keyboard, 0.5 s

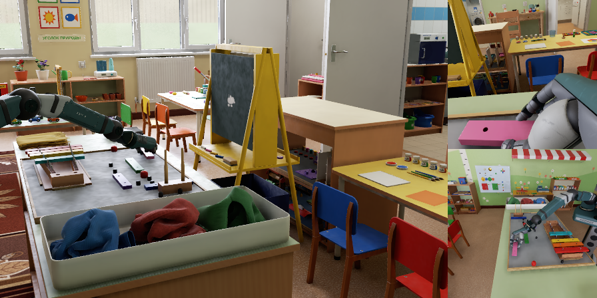R -311 504 1923, -8 68 73, 99 0 11, 15, tips 16 25 124, 15 67 125, 7 43 67. Base. Camera 534, 0 25 97, 100 0 0

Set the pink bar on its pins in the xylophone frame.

> r92 x14 middle 0 1 -3
